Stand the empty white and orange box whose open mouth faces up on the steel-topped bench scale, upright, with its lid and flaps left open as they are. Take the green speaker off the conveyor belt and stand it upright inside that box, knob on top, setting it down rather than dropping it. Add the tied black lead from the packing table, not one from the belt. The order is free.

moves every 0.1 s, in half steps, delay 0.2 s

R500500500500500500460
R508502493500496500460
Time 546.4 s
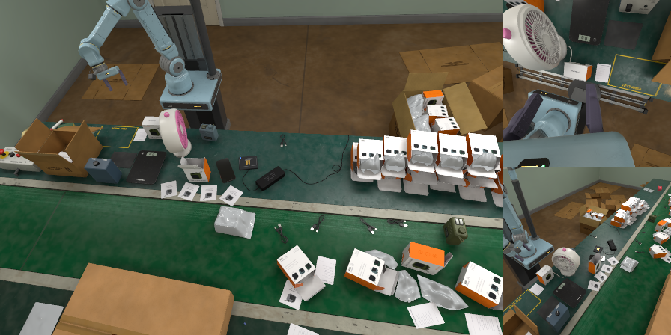C554 R302738555522589460404514478072e350660621

R523508480500492500460
R541514464499486502460
R556518451497480501470
R568520439497476501500
R572522434497474503500
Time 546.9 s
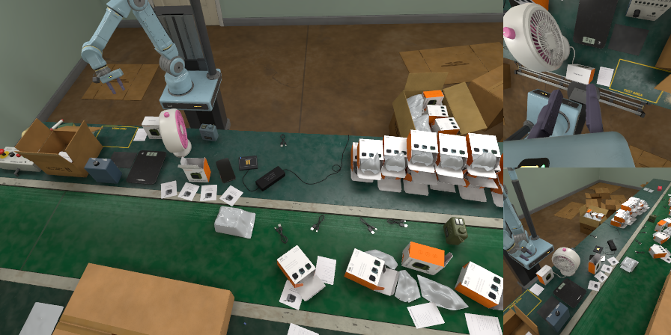C554 R310741548526589462406514468024e350660619

R578524430497472503500
R578524432497472503500
R578524432497472501500
R578524432497472501500
R577524430497470503500
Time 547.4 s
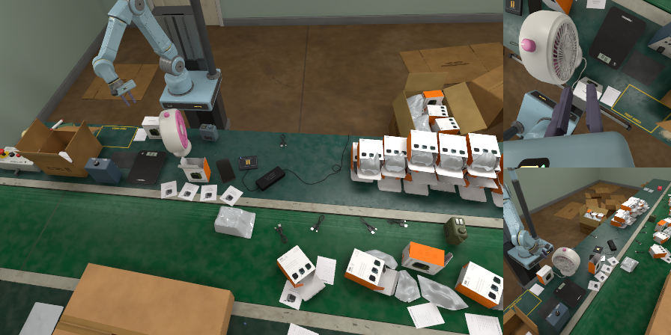C554 R331748529533588467417511445022e348662609

R578524432497472503500
R577524434497472503500
R578524432497472501500
R578528432497472501500
R578532437495472502500
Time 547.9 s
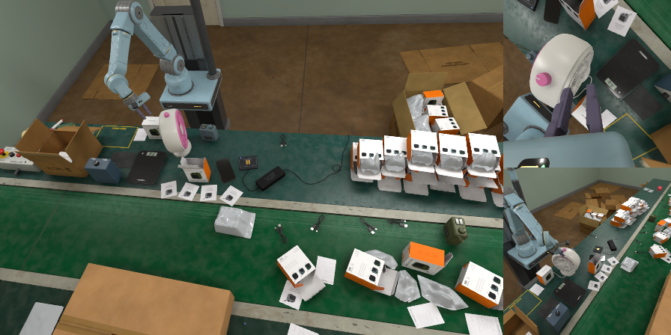C554 R352754511539588475435507424022e347667593

R580534442495472502500
R581538445497472501500
R582542447497470501500
R582546452496470500500e510546432
R582548456496472500500e512548435
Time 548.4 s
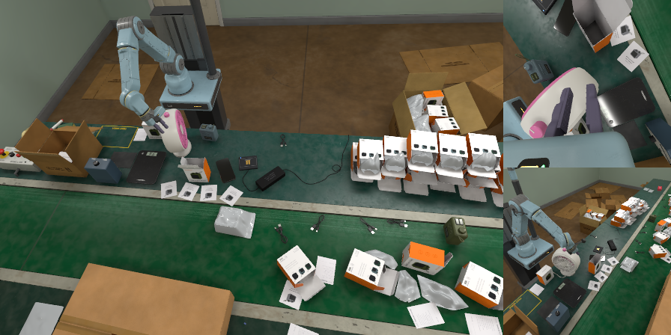C554 R374764495544588484458504410022e350677574

R581552458495472502500
R578554465497474503500
R568550472497478501500
R554540479498482499500
R539530487498486499500
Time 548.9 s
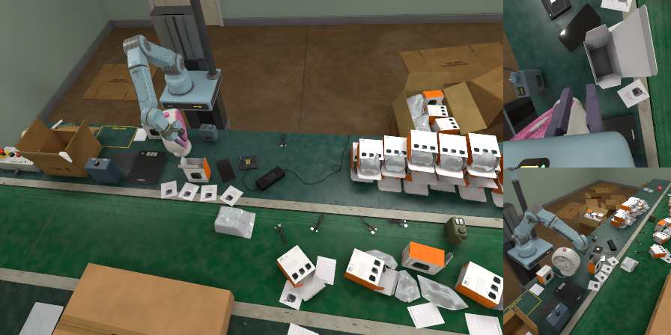C554 R395778485546589492481501402022e356691557

R522518495498492499500
R508506497
hold
hold
R500504500
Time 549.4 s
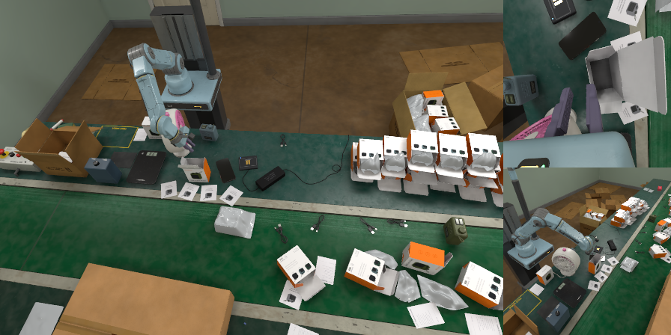C554 R400782483547588494488500401022e358695553

R502520496
R507540494
R510556492
R513564491499498502500
R517560492
R521550497
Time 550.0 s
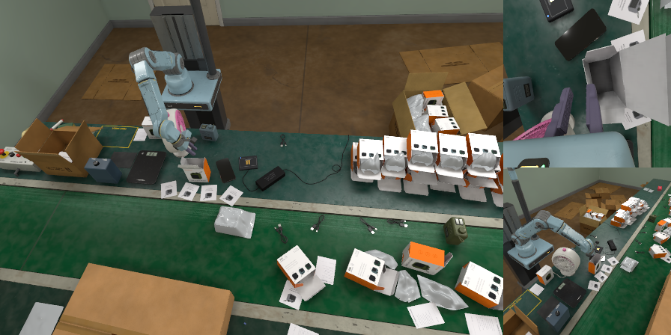C554 R402792482547588495488500401022e359701548

R518536504
R515524507
R506512505
hold
R499500502
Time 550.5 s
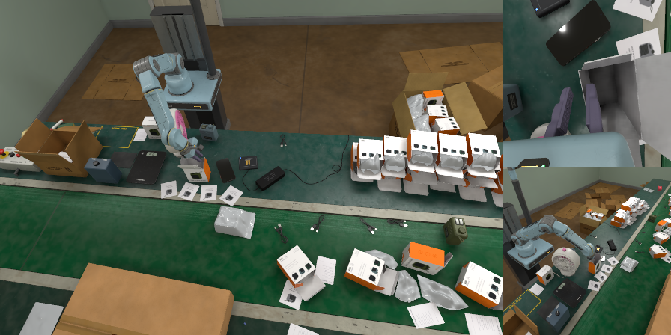C554 R406802482546589495489500401022e362706545

hold
R500500500500500500478
hold
hold
hold
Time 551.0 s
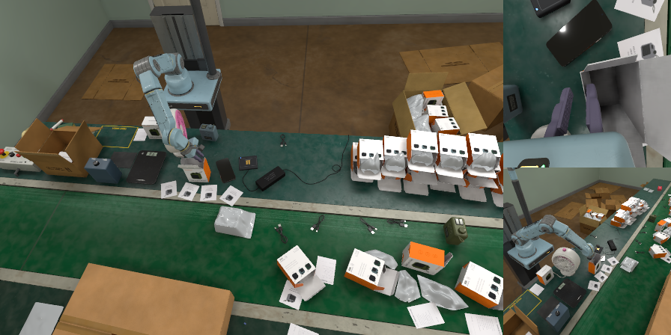C554 R406803482546589494489500401018e361706545

hold
hold
hold
hold
R500480500
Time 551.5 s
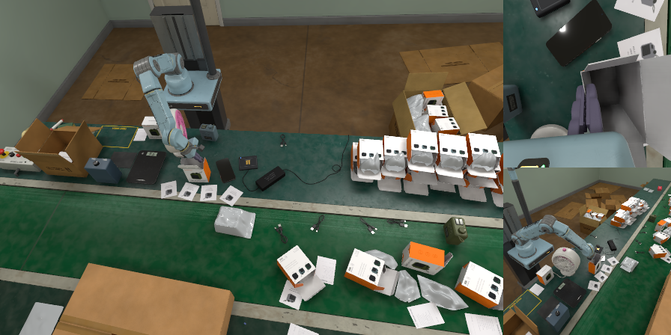C554 R406803482546589495489500401001e361706545

R496462498
R486448491500496500500
R474446479500488500500
R452450465500480500500
R435458455500474500500
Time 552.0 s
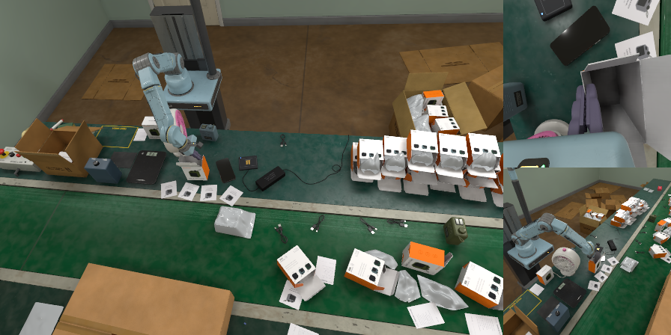C554 R404794481546589496491500400001e360703547

R422466453500472500500
R416470459500474500500
R407478481500484500500e449524492
R403488504
R405498529500506500500
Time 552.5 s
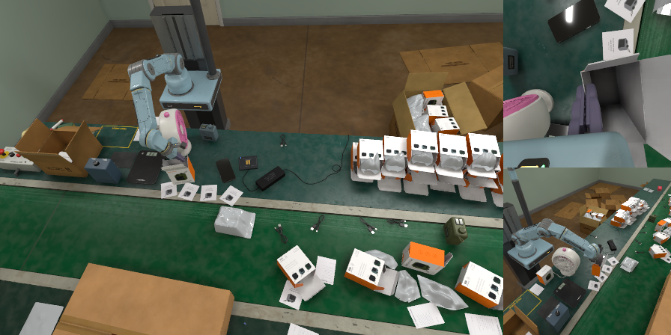C554 R385784470546589506514500401001e350711543

R412506543500514500500
R412508552500516500500
R411510554500518500500
R413512555500518500500
R416510554502518501500
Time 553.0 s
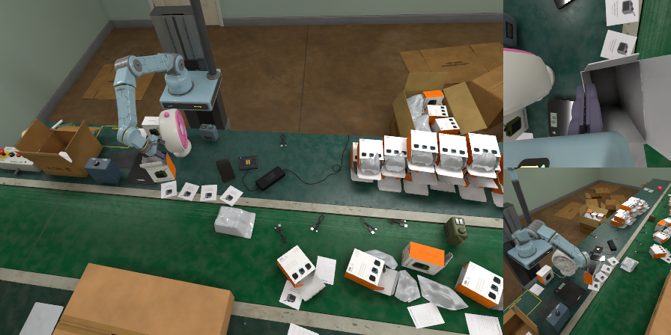C554 R360784479547588502505499400001e335701553

R414510553502518501500
R416510554500516500500
R422512550500516500500e454484538
R435514540500514500500
R457522526500508500500
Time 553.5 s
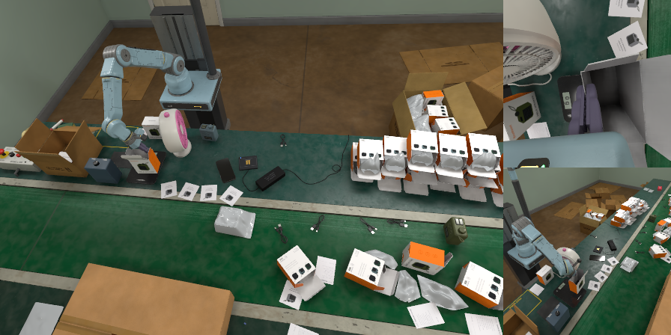C554 R337787494546588494489499401001e324694564

R479526512502504501500
R494518504
hold
hold
R505514498
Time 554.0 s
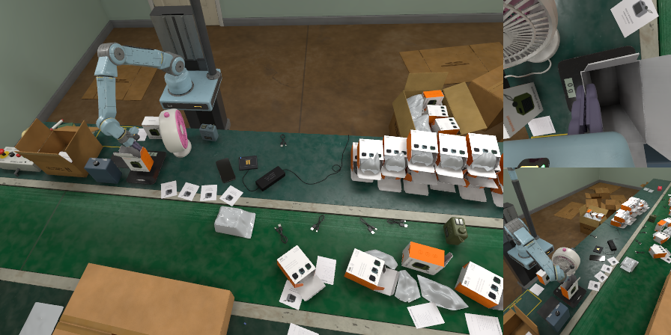C554 R329792499546589492483500401001e320695565

R509528495498500499500
R508530497
R504522500
R503512499
hold
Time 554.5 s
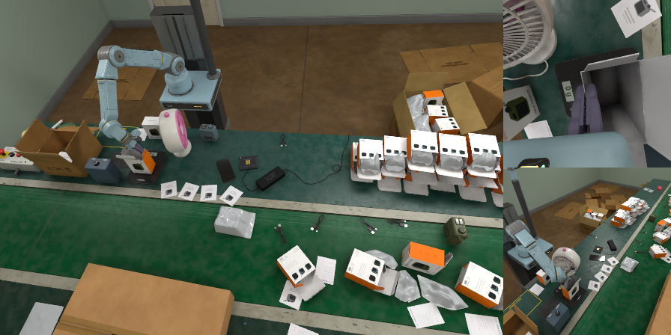C554 R331797498546588492483500401001e319698563

hold
hold
R500500500500500500526
hold
hold
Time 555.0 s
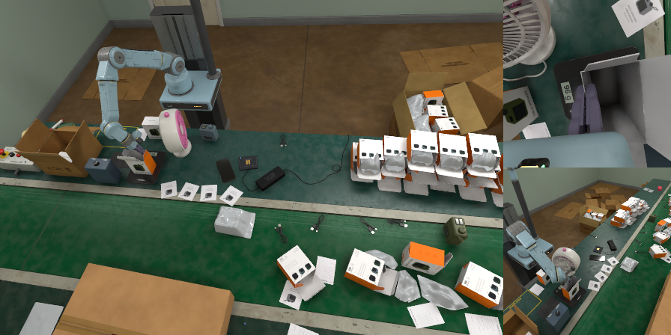C554 R331798498546588492483500401001e319698563

hold
hold
hold
R496490500
R487474499
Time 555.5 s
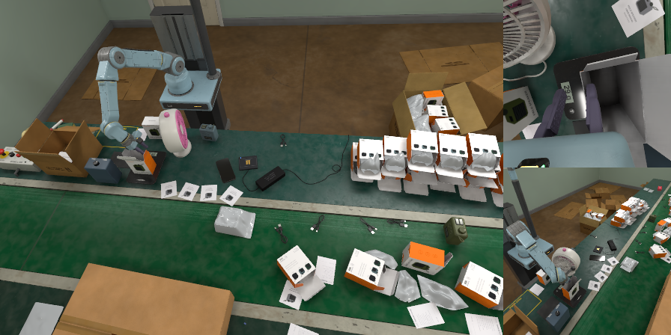C554 R331798498546588492483500401032e319698563

R479450497
R476428500
R489416490499506497500
R513416471498516495500
R542430447497524492500
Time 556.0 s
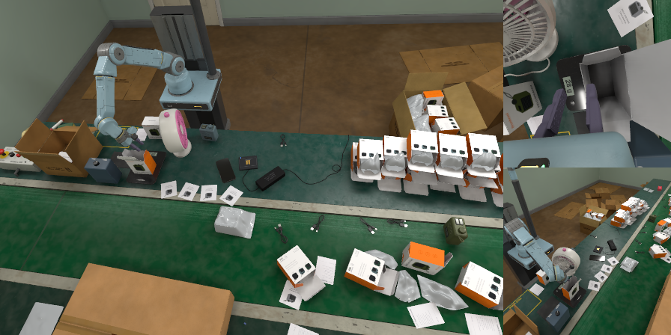C554 R327786498546588491482499402032e321692568

R564452433496532489500
R575472423496536489500
R578488422493536490500
R576500421491536491500
R576510421491538491500e534516469
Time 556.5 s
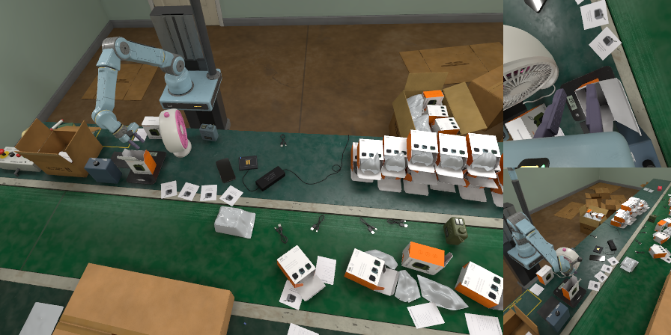C554 R341771481548584476457499410032e331690564

R576518421491538491500e537522467
R575522423491536491500
R576524421488536492500
R574524422488536492500
R574524422490538493500
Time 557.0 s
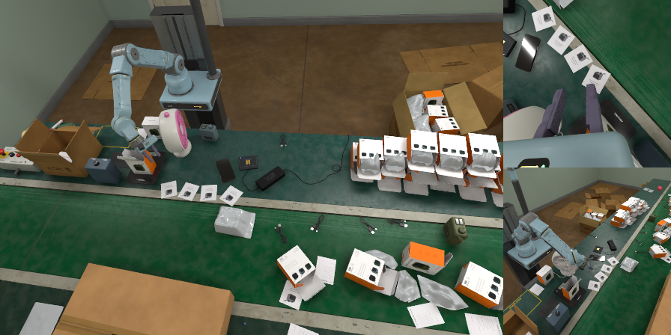C554 R361775460543578454429498430032e343696554

R575524423490538493500
R575524423488536492500
R571524423489536495500
R569524426489536495500
R569522433490534493500
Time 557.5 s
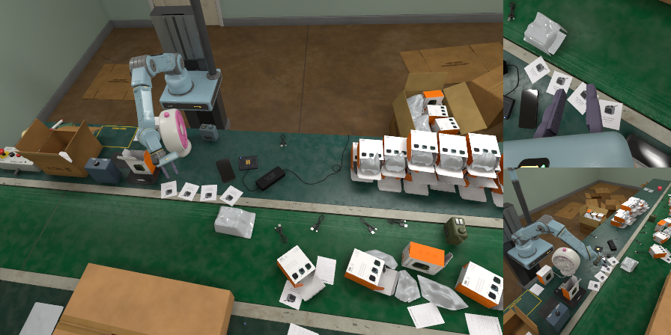C554 R381781439529570435409498458032e365708544

R552518445492528494500
R541512459493518497500
R524508476496512500500
R510504489497506501500
hold
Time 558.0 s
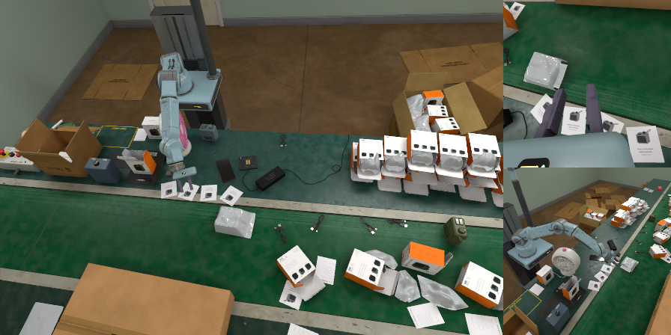C554 R396785424515564425402501481032e386724539

hold
hold
hold
hold
B500502500
B500505500
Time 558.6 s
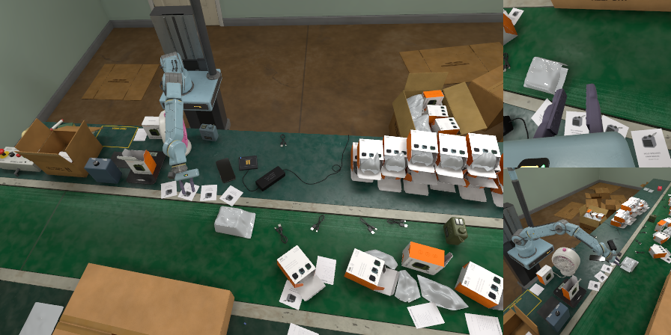C554 R396786424514564424402500482032e387725539

B500510500
B500514500
B500518500
B500521500
B500525500
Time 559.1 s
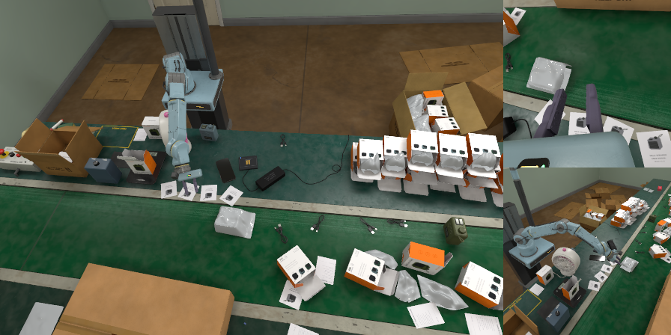C554 R402786423514564424402500482032e393725538

B500529501
B500532501
R500500500 B500536500
B500539500
B500543500
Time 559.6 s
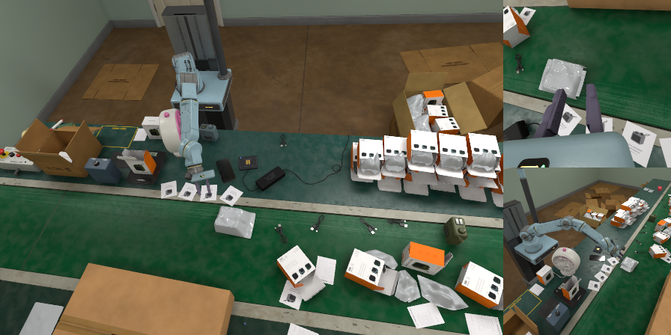C554 R418786420514564424402500482032e409725536

B500547501
B500549501
B500552501
B501555500
B501557500
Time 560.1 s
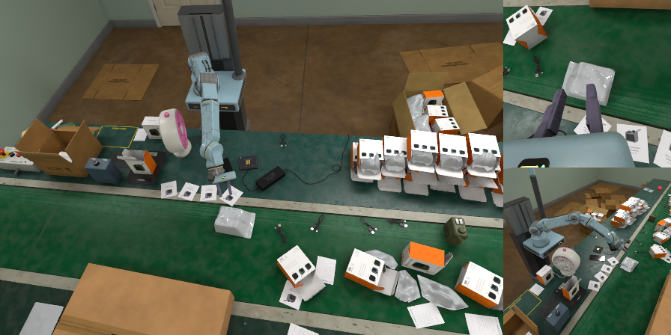C554 R444786416514564424402500482032e434725531

B500559500
B500562501
B500565501
B500566501
B501567501
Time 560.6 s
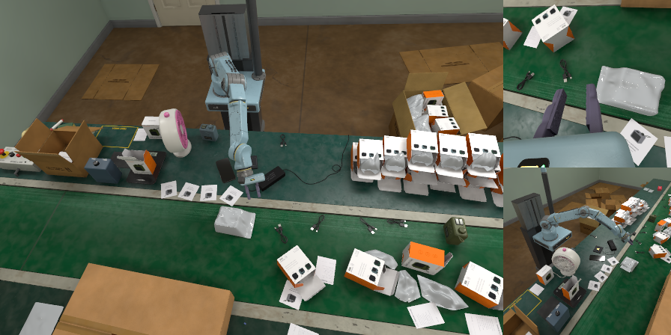C554 R477786410514564424402500482032e467725526

B501570500
B500571500
B500572501
B501572501
B501573501
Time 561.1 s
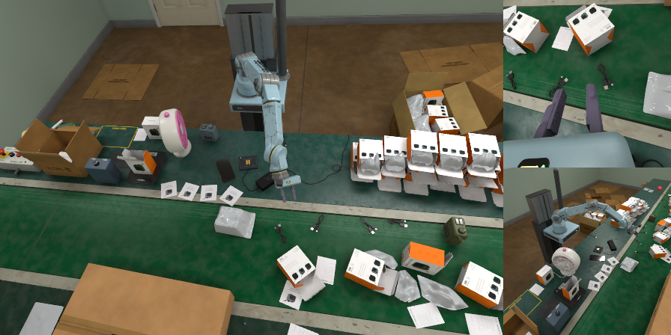C554 R514786404514564424402500482032e504725519

B500575501
B501575501
B501575500
B500574500
B501573501
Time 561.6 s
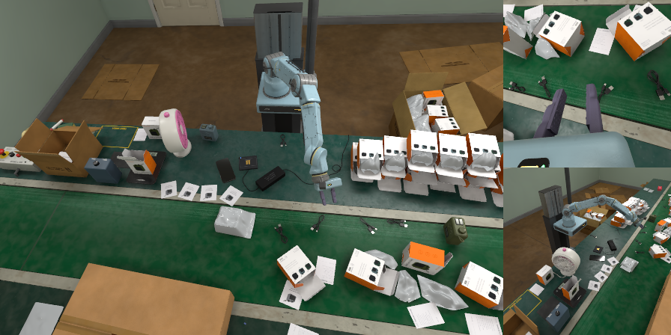C554 R554786397514564425402500481032e544725512

B501573501
B501572501
B501571501
B501569501
B501569500
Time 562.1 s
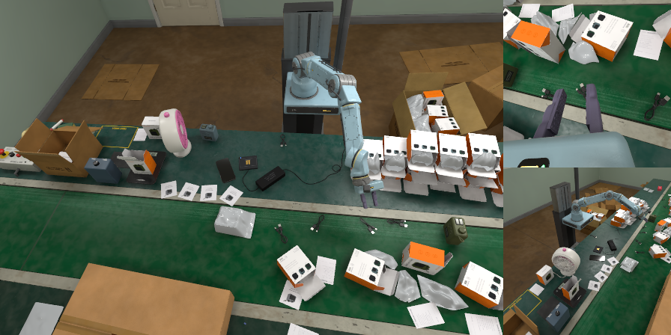C554 R594786390515564425402500481032e583725506

B501567500
B501566501
B501563501
B501561500
B501558500
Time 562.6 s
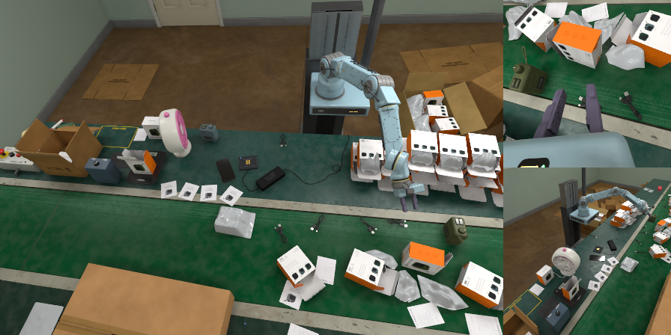C554 R630786384515564425402500481032e619725499

B501557501
B501553501
B501550500
B501547500
B501545501
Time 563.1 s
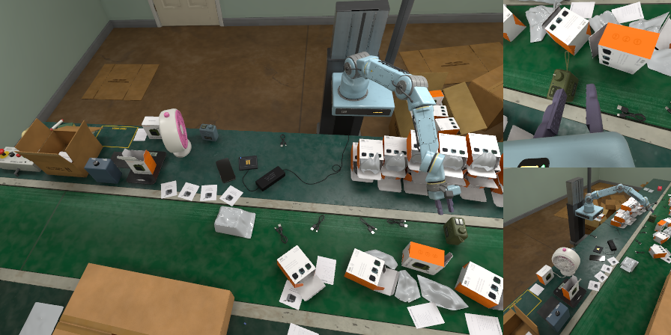C554 R660786379515564425402500481032e649725494

B500541501
hold
hold
hold
hold
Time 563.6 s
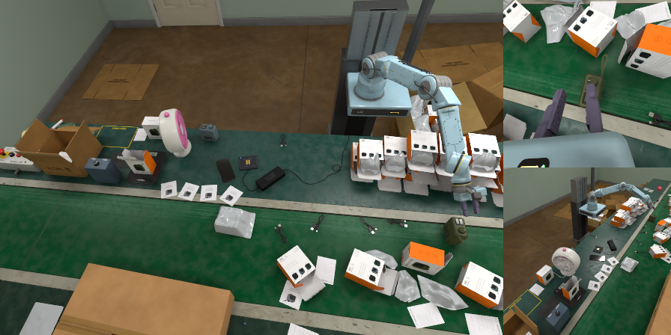C554 R676786376515564425402500481032e664725492

hold
hold
hold
hold
hold
hold
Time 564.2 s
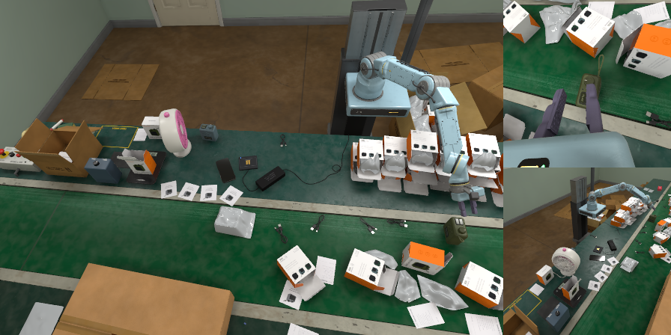C554 R675786376515564425402500481032e664725492

hold
R498516490
R496534480500502500500
R492552470500504500500
R495556469500504500500
R495554473
R500544480
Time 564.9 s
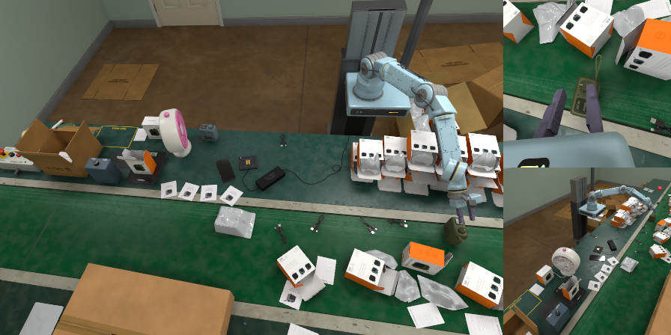C554 R674795371513564425402500483032e664738488

R503532488
R505526494
R503514497
R501506498
hold
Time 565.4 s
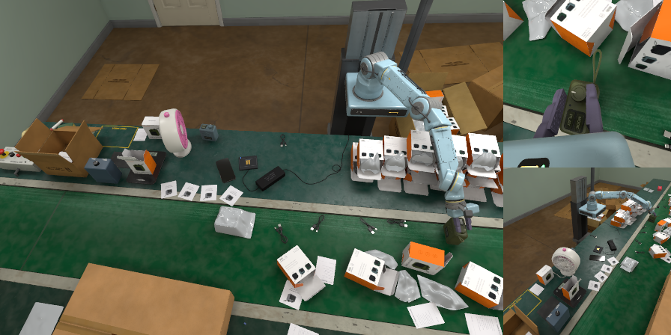C554 R674804368513564424401500483032e663749485

R500500500
R500498500500500500468
hold
hold
hold
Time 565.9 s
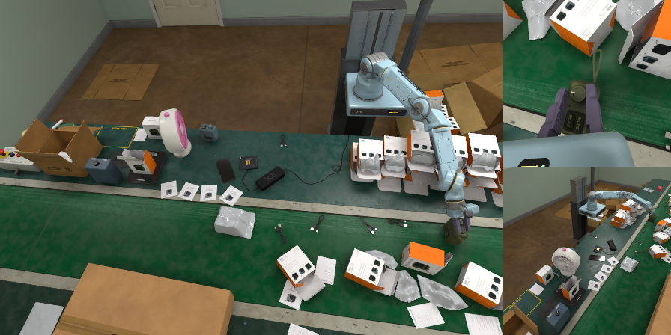C554 R674804368513564424401500483024e663750485

hold
hold
hold
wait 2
R497482501
R497464503
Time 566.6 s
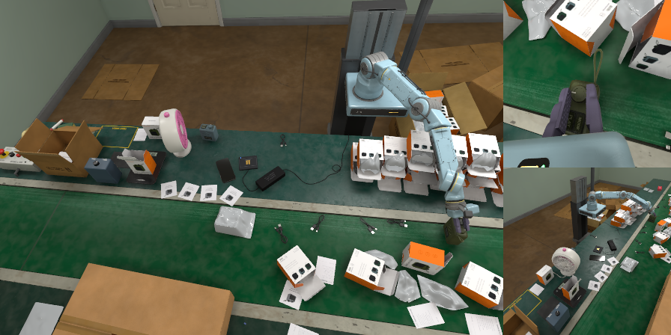C554 R674804368513564424401500483023e663750485

R490448507500498500500
R479448512500494500500
R454460523501490498500
R436474534501484498500
R426490541501480498500
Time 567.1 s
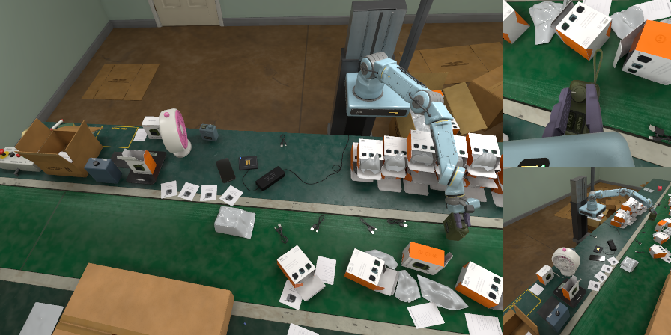C554 R669793371516564425402500479023e659735487

R424498544500478500500
R421500547502478501500
R416500549502476501500
R411500549501476498500
R408502550501476498500
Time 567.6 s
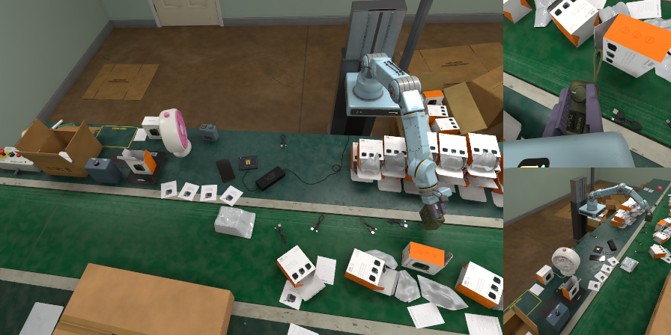C554 R649792383530565430408499460023e629720490

R408502552500474500500e390494528
R409502553500474500500
R408502552501476498500
R410502551501476498500
R408504550501476498500
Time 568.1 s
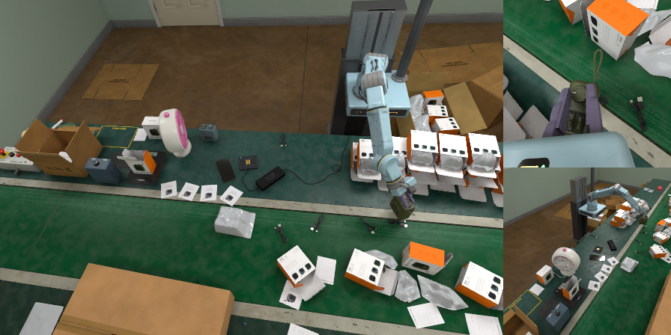C554 R625792397546564438420500440023e601717498

R408504552502476501500
R407504554502476501500
R407504554500476500500
R406504551501476498500
R408502552503476499500
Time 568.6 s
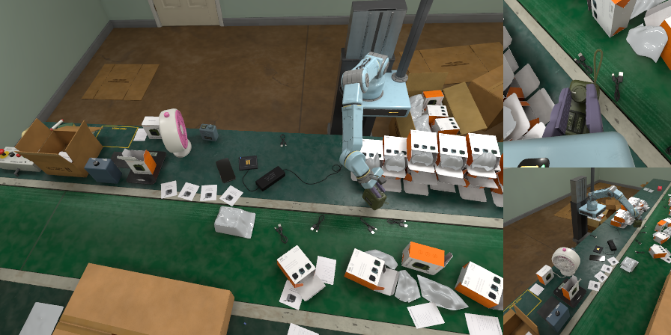C554 R600792411558564450435499424023e585719506

R407504554502476501500
R407504554500476500500
R408504552501476498500
R410504551503476499500
R423510544502480501500
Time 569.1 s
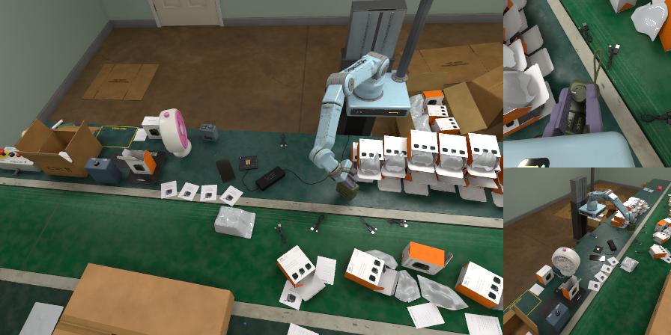C554 R576793425568564465454500411023e573728511

R440518534500484500500
R464530521500490500500
R482542509
R497540503
R499532502
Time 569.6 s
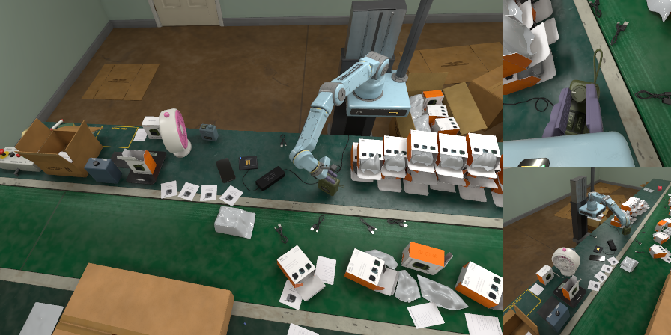C554 R563799432572564473466500406023e568740511

R499518502
hold
R500506500
R500506500502500501500
hold
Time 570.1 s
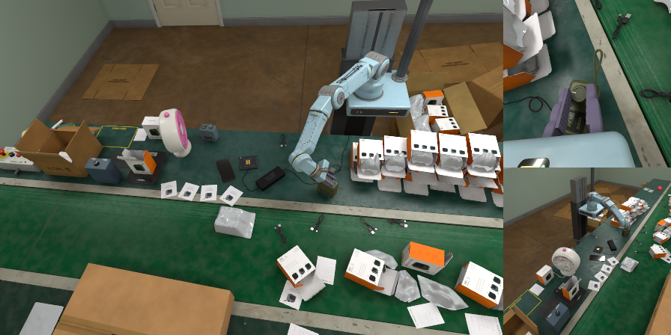C554 R562803432572564473465500406023e567743511

R500506500502500501510
R500506500502500501509
hold
hold
hold
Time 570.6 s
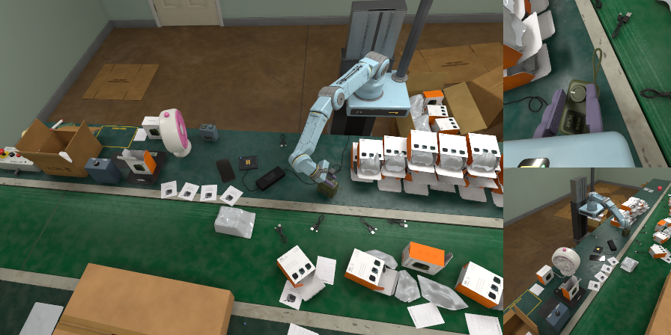C554 R562803432572564474465500406033e567743511

R501496498501504503500
R497490497501510503500
R495484496502518505500
R495486497504528506500e495440526
R497488501506538507500e496428531
R495494502507548508500e505422533
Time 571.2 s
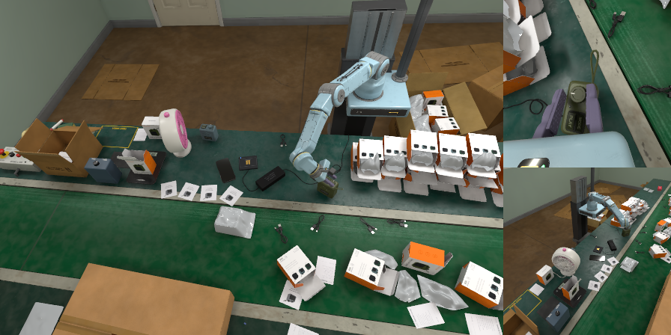C554 R562801432567567467456500410033e567735514

R492498503508552510500
R492500503508554510500
R491500505509556509500
R493500506509554509500
R493500506510554507500
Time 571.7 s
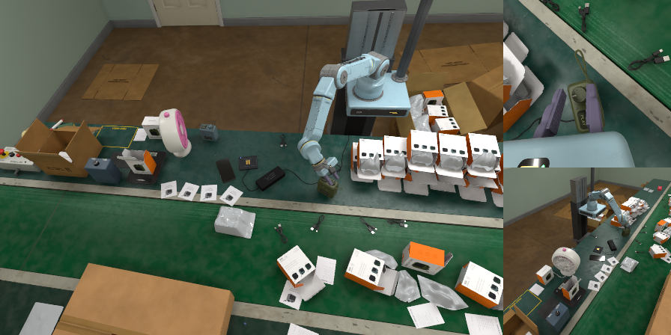C554 R560800432541574447420501440033e571715520

R494500504511556505500
R496500505512558503500
R497500505512554503500
R497504507509546504500
R497510505507540503500
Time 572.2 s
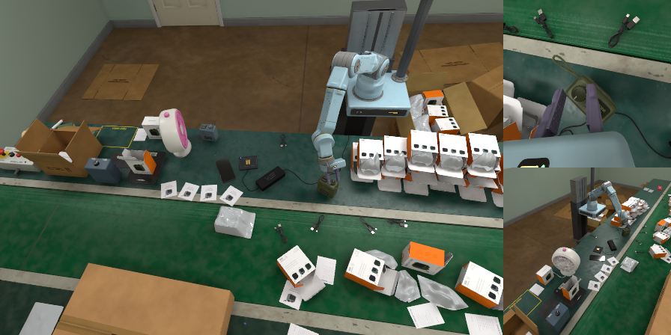C554 R559800434508581442401501488033e585704517

R498516504506530501500
R504520502506520501500
R502516501504512500500
hold
hold
